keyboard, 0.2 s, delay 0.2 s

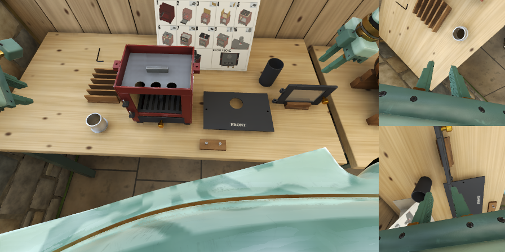R 440 429 438, -18 98 10, -6 9 -99, 35. L -393 343 257, -16 91 39, 35 42 -83, 31. Base. Head -14 64. Camera 655, 0 90 44, 100 0 0

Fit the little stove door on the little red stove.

R> d8 f3 s2 k1
